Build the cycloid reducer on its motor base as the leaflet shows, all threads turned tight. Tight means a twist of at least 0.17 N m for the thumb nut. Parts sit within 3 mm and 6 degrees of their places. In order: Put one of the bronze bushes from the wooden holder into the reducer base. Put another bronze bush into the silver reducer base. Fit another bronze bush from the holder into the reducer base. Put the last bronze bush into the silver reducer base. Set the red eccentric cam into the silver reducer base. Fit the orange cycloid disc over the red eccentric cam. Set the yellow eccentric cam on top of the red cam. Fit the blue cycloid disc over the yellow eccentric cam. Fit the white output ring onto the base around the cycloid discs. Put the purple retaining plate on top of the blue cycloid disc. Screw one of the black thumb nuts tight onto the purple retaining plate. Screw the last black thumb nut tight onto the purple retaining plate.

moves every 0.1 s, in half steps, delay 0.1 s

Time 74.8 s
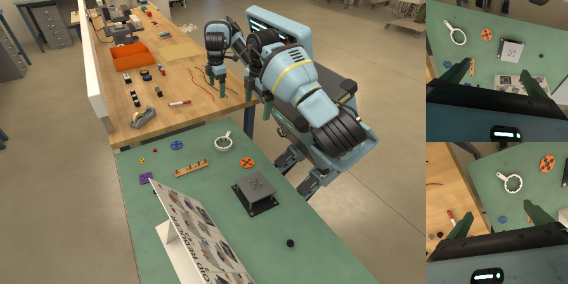C543 R496636486500600501537501407110e512593560 L529613414499600501537501407110e567592357

hold
B499499504
B496498514
B491496528
B487493541
B484491552
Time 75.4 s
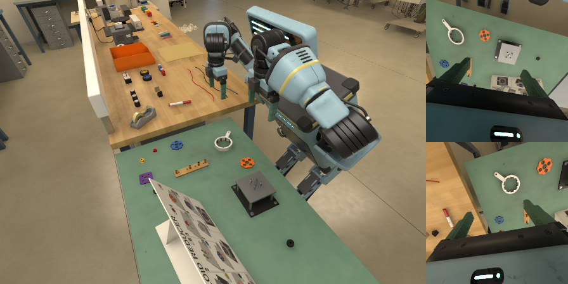C543 R496636481500600501542501409110e509593558 L534613412500600501543501410110e573592357

B481490562
B479489569
B478487573
B478487574
B479488572
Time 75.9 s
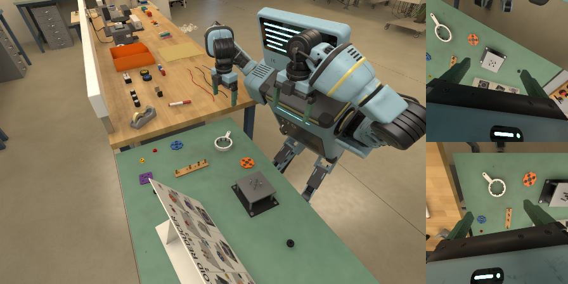C543 R504636465500600501564501423110e498593543 L558613407499600501564501423110e608592363

B480488569
B481489563
B484491554
B487493542
B491495530
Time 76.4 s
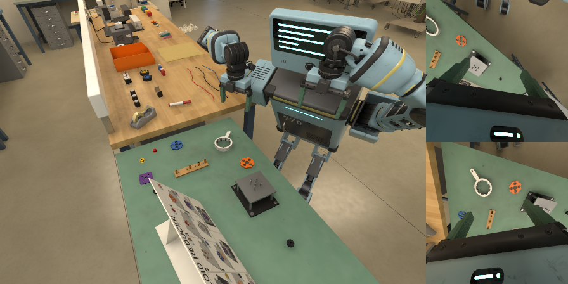C543 R515636452500600501580501440110e490593525 L580613408499600500580501440110e640592377

B495498516
hold
hold
hold
hold
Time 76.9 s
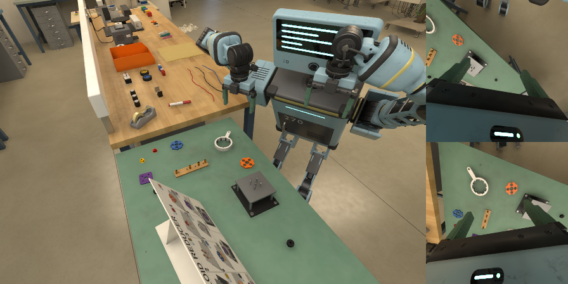C543 R517636449500600501582501443110e489593521 L584613408499600500582501443110e648592381

hold
hold
hold
L509500480
L521500459499500497500
L528500447
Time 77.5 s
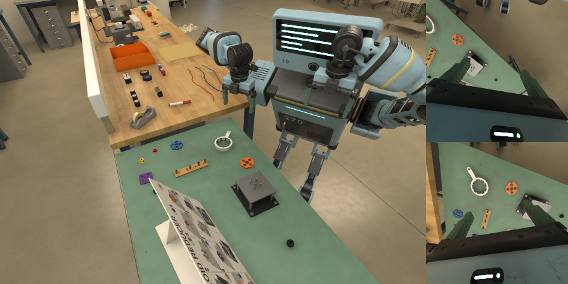C543 R517636450500600501582501443110e489593521 L585613407499600500582501443110e648592381

L527500449500500500500e532512488
L516500468e524504495
L506498490
hold
hold
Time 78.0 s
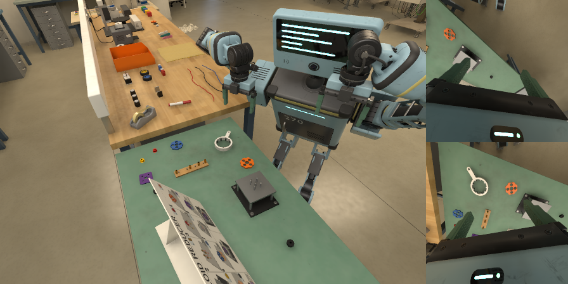C543 R517636449500600501582501443110e489593521 L590613397500600500582500443110e654595378

hold
R500500500
R496498502500504500500
R491498504498508499500
R486498504498510499500
R483496506497514501500e503500518
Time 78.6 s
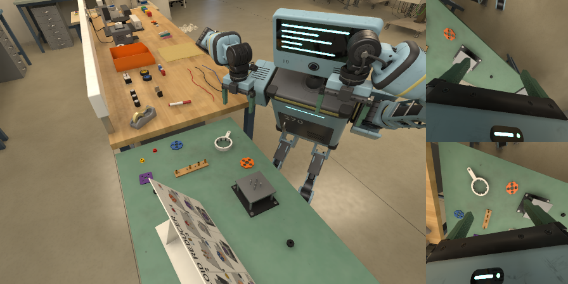C543 R516636450500600500580500441110e489593522 L590613397500600500582500443110e654595378

R479494509496518500500e506498526
R475494511496522500500e504500530 L500500500
R470494515495526497500e501504531
R468494516495530497500e501508535
R464494519493532496500e501508538
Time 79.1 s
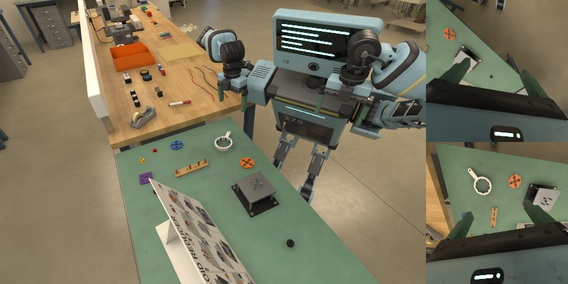C543 R510635453501600497568497427110e489594528 L590613397500600500582500443110e654595378

R460494521493534496500e501512542
R458494524491536495500e502514545
R457496526491540492500e503518548
R456496528492542491500e503520548
R455500530493542489500e501526547
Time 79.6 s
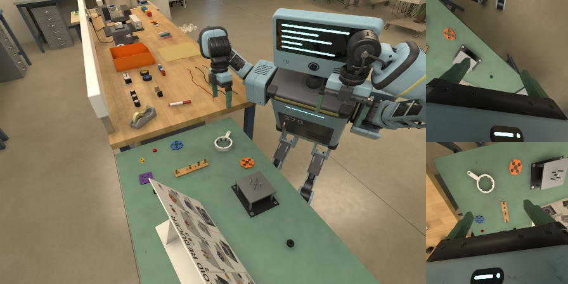C543 R499633459503599489540488409110e490597540 L590613397500600500582500443110e654595378

R454504531491544488500e500530548
R454508531490546485500e500534548
R457512531489546482500e499538546
R459516527491546479500e497544542
R462520526491546476500e496548539
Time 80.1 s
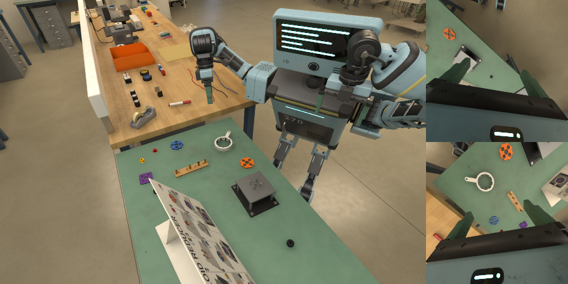C543 R487634467509597477497477403110e490606553 L590613397500600500582500443110e654595378

R464524523492544474500e493554535
R468528519492542474500e492556530
R471532514494540471500e492556523
R476534505495538469500e488558514
R480538498497536468500e486558508
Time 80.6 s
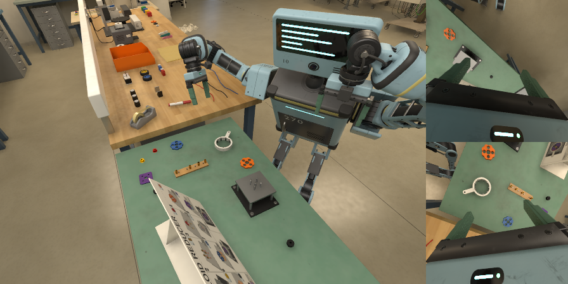C543 R478641473520591463453476415110e488621562 L590613397500600500582500443110e654595378

R487540490498534467500e484558500
R493542484499532465500e482562494
R498540476501528466500e480558486
R504538465505524468500e476554474
R510538459507522467500
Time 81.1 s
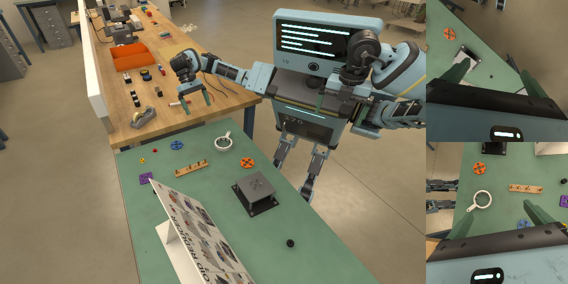C543 R474652470534581453424494436110e484637562 L590613397500600500582500443110e654595378

R515536453509520468500e475546463
R521532452511516472500e477538457 Le500496500
R523530448514514476500e476530454
R526528446517514478500e475520447
R528528447520512481500e478514446
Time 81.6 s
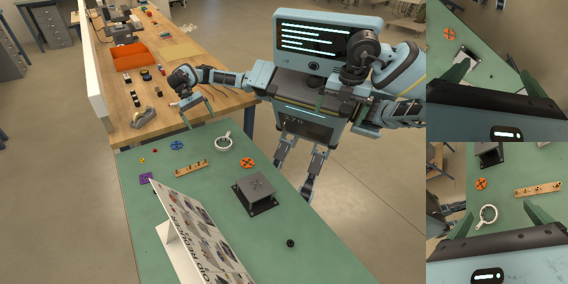C543 R479661458547575453416522451110e477648551 L590613397500600500582500443110e654595378

R527524453521512487500e482506448
R525524457524512491500e483498449
R521524459525512496500e485490450
R519522463525512501500e487486454
R516520468526512503500e489482450
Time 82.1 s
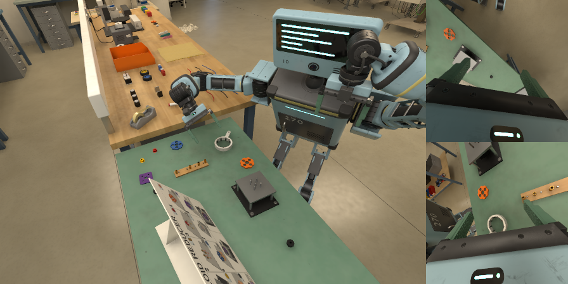C543 R485669445551578463415541468110e472650537 L590613397500600500582500443110e654595378

R511518472524512507500e492478454
R508516474523514508500e494472462
R503516479524516511500e496470463
R499512481522516515500e498466464 Le499498502
R497510485521516516500e500464468 Le501498503
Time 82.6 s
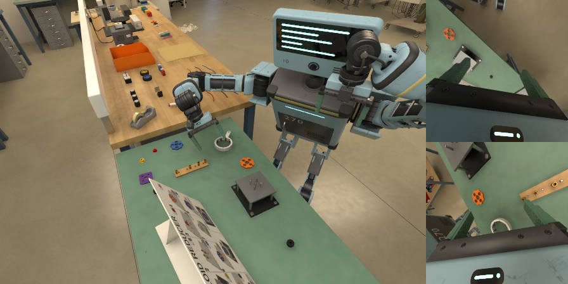C543 R488674437542587476409541489110e470643525 L590613397500600500582500443110e654595378

R493508489521516516500e502466469
R492504491518516517500e504464470
R488504493515516518500e505462475
R487502495513516517500e506466482
R483498497513516517500e507466481
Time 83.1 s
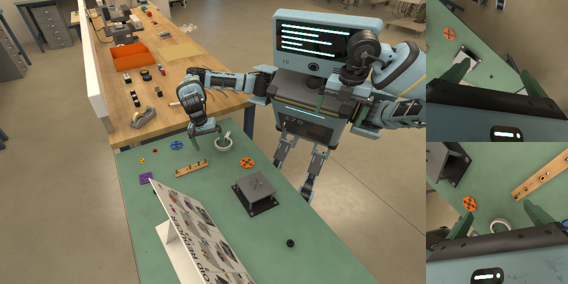C543 R486676434526596488404527509110e470633517 L590613397500600500582500443110e654595379

R482498499512516516500e507466483
R482496499510514515500e508468491
R484496500508514514500e508472491
R484496500506512513500e508474491
R486494501506510513500e507478492
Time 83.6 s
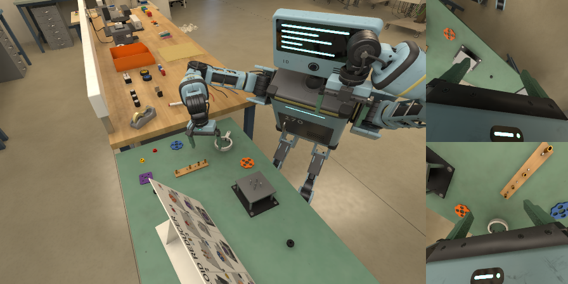C543 R481675434511599496404512525110e472625513 L590613397500600500582500443110e654595379

R486494504505510512500e506482494
R489496503504508509500e505486496
R492496502503506506500e505486496
R493498500502504504500
R496498500501502503500
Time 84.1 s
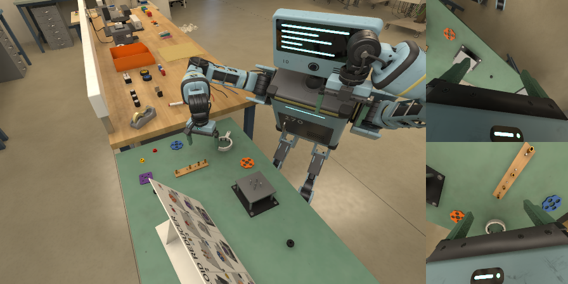C543 R478674435501600500406501533110e474620512 L590613397500600500582500443110e654595379

hold
hold
R499514502500502500460
R499526502500504500460e492526502
R501532503500506500460
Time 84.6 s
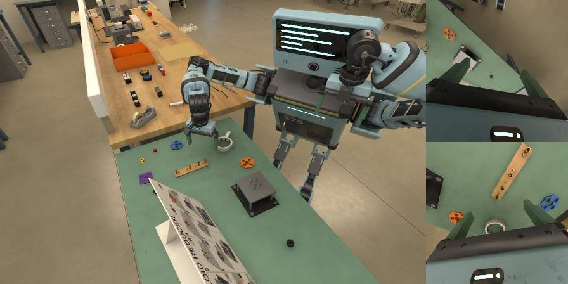C543 R477674435500600500406500535109e474620511 L590613397500600500582500443110e654594379

R501532503500506500460
R502532501500506500460
R500532500500504500460
R499532502500504500500
R499532502500506500500
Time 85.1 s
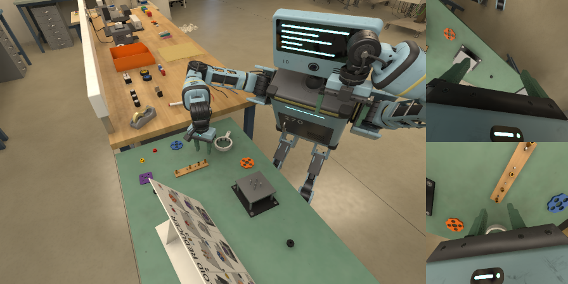C543 R478683435500600500408500539037e472625512 L590613397500600500582500443110e654595379

R499534502500506500500
R499532502500504500500
R502532501498504499500
R502532501500504500500
R500532500500502500500
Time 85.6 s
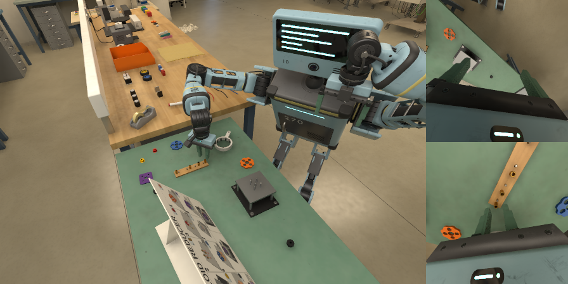C543 R478692436500600500410500544026e471629512 L590613397500600500582500443110e654595379

R501528498
R500518500
R500506500500500500474
hold
hold
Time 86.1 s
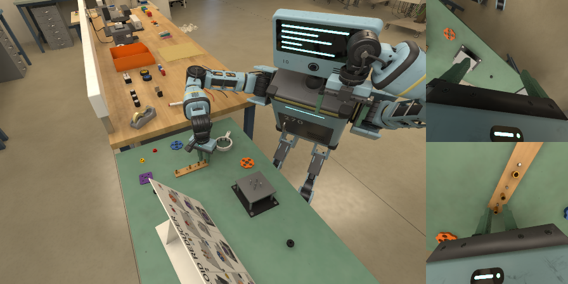C543 R478698436500600500410500544018e471631511 L590613397500600500582500443110e654595379

hold
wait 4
R500496500
R500476500
R503452499e505474503
R511424493
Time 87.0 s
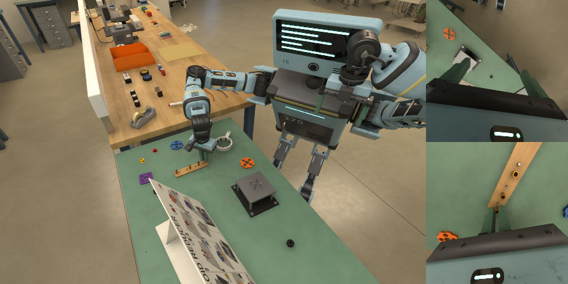C543 R478696436500600500410500544009e471631512 L590613397500600500582500443110e654595379

R523408483
R551420463500502500500
R578446441
R591466430502502501500e528462415
R596476426500504500500e536464410
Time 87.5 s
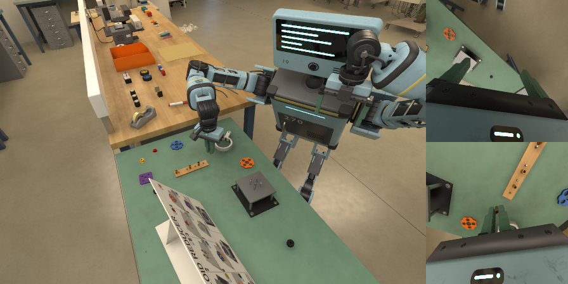C543 R488676428500600500411500545009e474621503 L590613397500600500582500443110e654595379

R595480428e539472412
R596480429501502498500e546476411
R597482427501502498500
R597486427
R594492429498502499500
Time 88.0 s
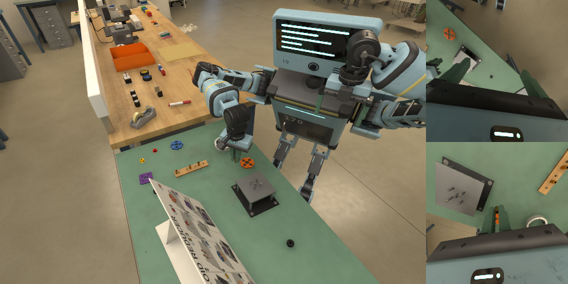C543 R513670407500600501412499548009e486613478 L590613397500600500582500443110e654595379

R583502437498504499500
R554518457
R526530478
R507522492
hold
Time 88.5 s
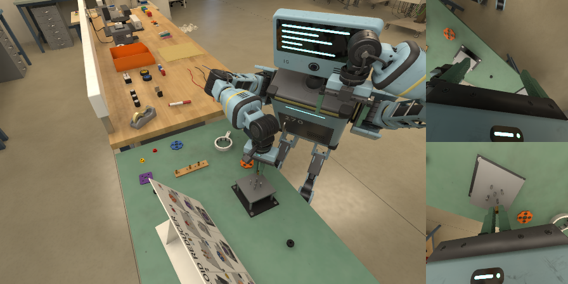C543 R531673393500600500413500549009e497614462 L590613397500600500582500443110e654595379

hold
hold
hold
R496512502
R493520505
R494516503
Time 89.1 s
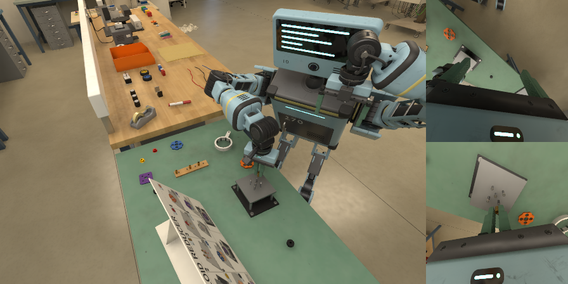C543 R531674393500600500413500549009e497615462 L590613397500600500582500443110e654595379

hold
hold
hold
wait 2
R501502498499500502500
R501506498
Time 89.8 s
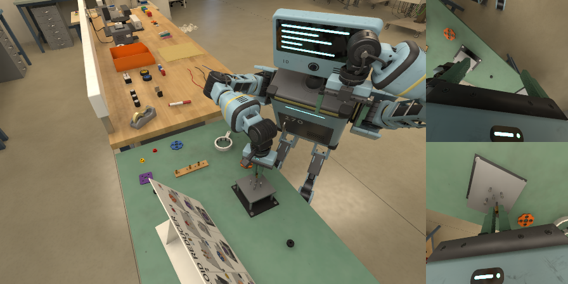C543 R530676394500600500413500549009e496616462 L590613397500600500582500443110e654595379

R500508500
R500510500
R500510500e500500500
R500512500e501500498
R500510500
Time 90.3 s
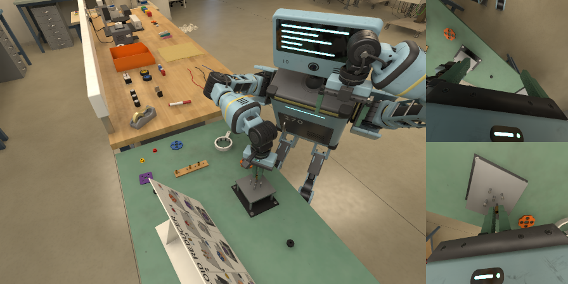C543 R530679393500600500413500549009e496616462 L590613397500600500582500443110e654595379

R500510500
R500510500
R500512500
R500512500
R500510500
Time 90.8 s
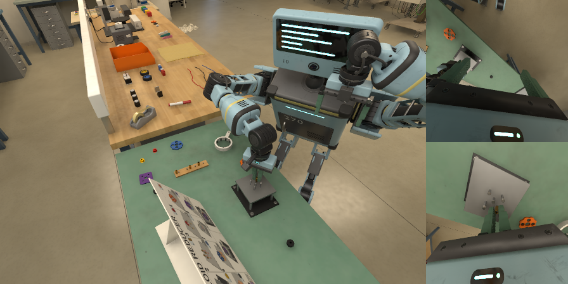C543 R530682393499600500413500549009e496617462 L590613397500600500582500443110e654594379

R500510500
R500508500
hold
hold
R500502500500500500510
R500502500500500500508
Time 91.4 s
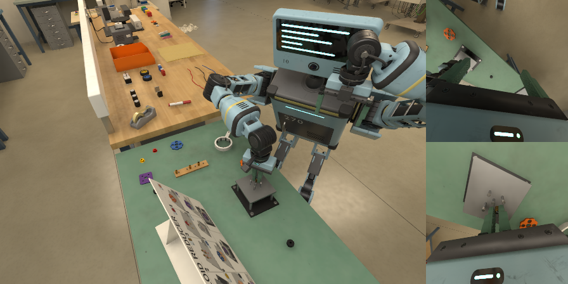C543 R530683393500600500413500549009e496618461 L590613397500600500582500443110e654594379

hold
hold
R500488500
R500464500
R493436505500500500509
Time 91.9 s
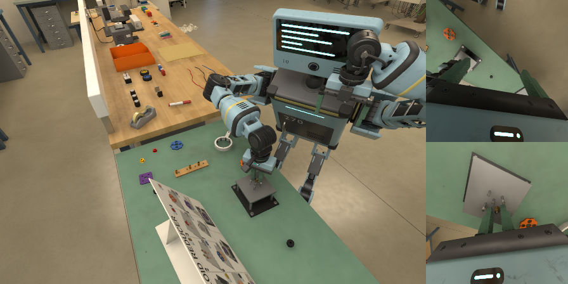C543 R530683393500600500413500549017e496618461 L590613397500600500582500443110e654594379

R480416514
R454430529
R421470549500502500500e456486565
R398510561e442504577
R393526565500502500500
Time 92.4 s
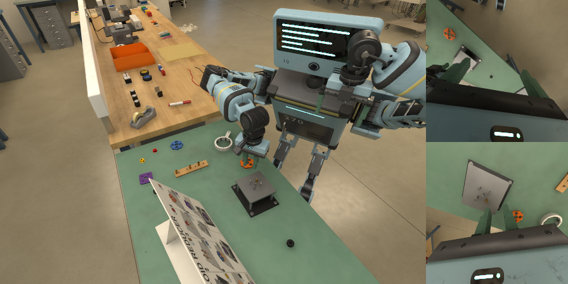C543 R521667400499600499413500550026e491611471 L590613397500600500582500443110e655595379

R397534563 L500500500
R398536561502502501500
R398536561502504501500
R398534561e467526578
R398538561500502500500e473528572
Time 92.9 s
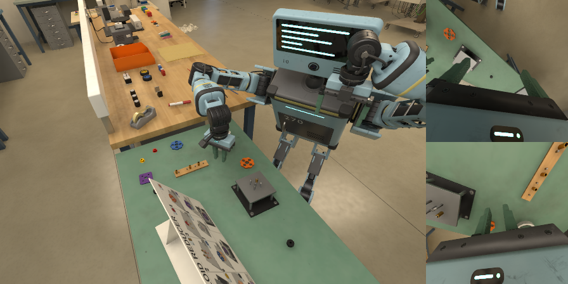C543 R493676417500600500414500552026e477619493 L590613397500600500582500443110e655595379

R405542556500502500500e478532563
R425544547e483532550
R453540530500502500500e490522533
R475528516
R491512504
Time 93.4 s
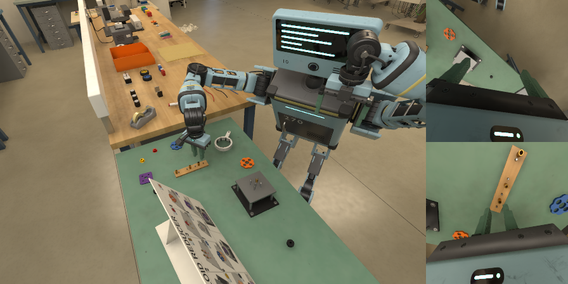C543 R471687432500600500415500553026e472626508 L590613397500600500582500443110e655595379

hold
hold
hold
hold
R501518498
R503538499
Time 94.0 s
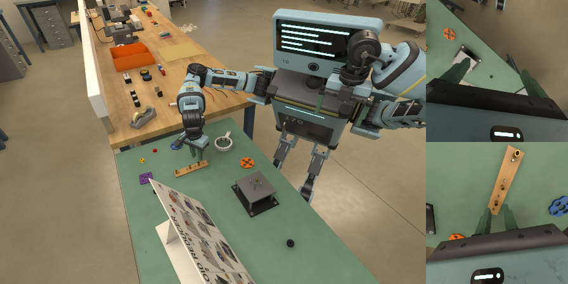C543 R470689432500600500415500553026e472627509 L590613397500600500582500443110e654595379

R503544499
R503540499
R500524500
R500508500500500500474
hold
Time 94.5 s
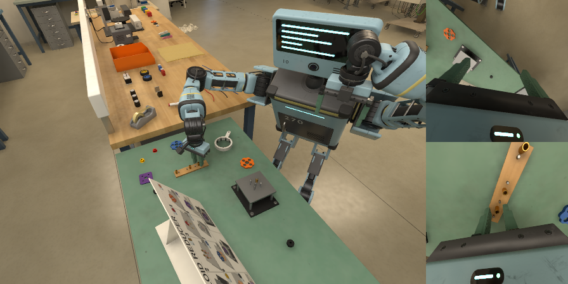C543 R471698432500600500415500553026e471631508 L590613397500600500582500443110e654595379

hold
hold
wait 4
R500496500
R500476500
R503450499
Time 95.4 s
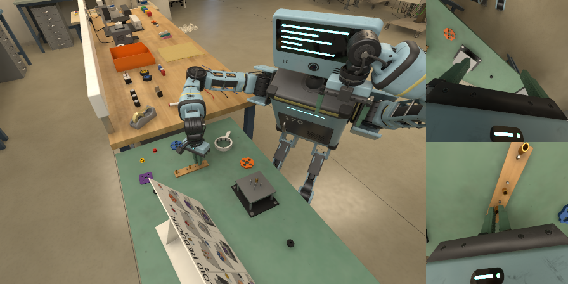C543 R471697432500600500415500553009e471631508 L590613397500600500582500443110e654595379

R515422490
R532406477e515452478
R558422455502498501500
R582452434
R596472421500498500500
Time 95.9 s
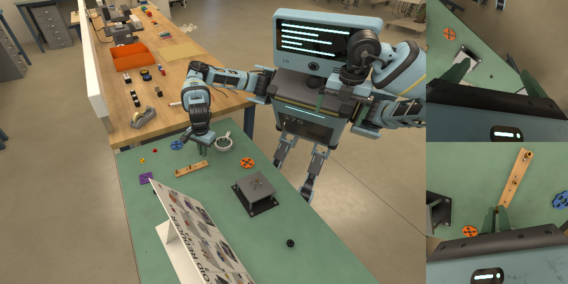C543 R480677425499600500415499553009e474622503 L590613397500600500582500443110e655594379

R600480419500498500500
R599484421501496498500e545478410
R596486421e552480410
R600486419498498499500e558484411
R599490421
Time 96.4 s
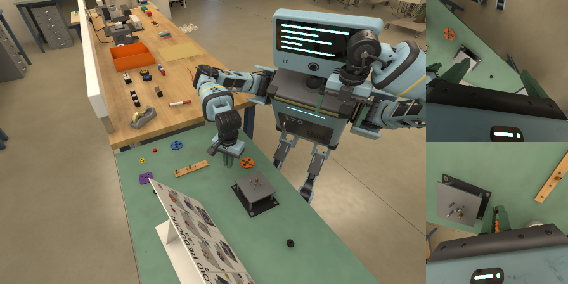C543 R506672402500600501414499551009e485616478 L590613397500600500582500443110e654595379

R596496421498498499500
R587504430
R560520452500498500500
R527530477
R507522492
